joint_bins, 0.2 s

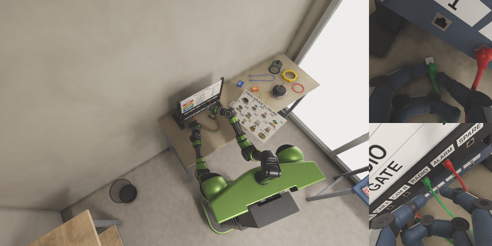R joints -6 23 95 45 -57 101, 754 -69 1057, 70 14 -70, -22 -89 -40, 0, tips 0 -15 147, 12 22 147, -12 -22 98. L joints -10 17 71 -131 26 -95, 750 91 861, 72 8 -69, 41 -85 33, 0, tips 0 16 146, 12 -14 145, -12 22 97. Torso joints 648. Base. Camera -32 371 2552, 43 -11 -89, -34 -94 -5

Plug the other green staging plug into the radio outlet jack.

128 127 129 128 128 128 0 128 128 128 128 128 128 128 128 128 128 127 129 128 128 128 0 128 128 128 128 130 128 128 128 128 128 128 128 128
